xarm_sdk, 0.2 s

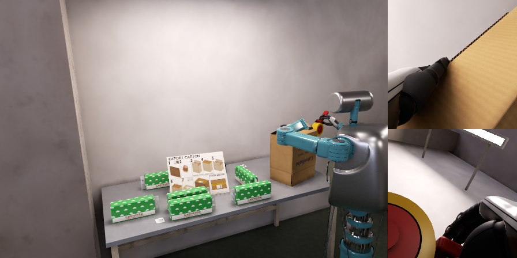R 487 -681 1170, 100 -5 -3, 5 40 91, 16, tips 11 28 124, 24 58 125, 6 61 126. L 530 -207 1118, 33 -33 -89, -78 44 -45, 29, tips 54 -105 74, 27 -145 95, 4 -153 102. Base. Camera -341 1588 1607, 71 -67 -21, -69 -72 -5
right.set_servo_cartesian([486.9, -681.4, 1170.4, 91.8, 23.7, 87.7])
right.set_gripper_position(143)
right.move_thumb(11.4, 28.3, 123.9)
right.move_index(23.5, 57.9, 124.7)
right.move_middle(6.1, 61.2, 125.6)
left.set_servo_cartesian([530.1, -206.6, 1117.6, -153.3, -6.4, -122.6])
left.set_gripper_position(260)
left.move_thumb(54.1, -105.0, 73.8)
left.move_index(27.3, -145.3, 95.0)
left.move_middle(4.1, -153.3, 101.6)
base.move(0.0, 0.0, 0.0)

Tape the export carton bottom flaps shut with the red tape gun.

right.set_servo_cartesian([485.3, -685.2, 1143.6, 91.4, 15.4, 87.6])
right.set_gripper_position(12)
right.move_thumb(19.6, 53.4, 114.9)
right.move_index(22.2, 47.4, 120.4)
right.move_middle(5.7, 50.5, 120.6)
left.set_servo_cartesian([529.3, -205.9, 1103.0, -153.9, -6.1, -122.6])
left.set_gripper_position(250)
left.move_thumb(55.7, -103.8, 74.8)
left.move_index(26.3, -142.8, 97.0)
left.move_middle(4.2, -153.5, 101.4)
base.move(0.1, 0.1, 0.0)
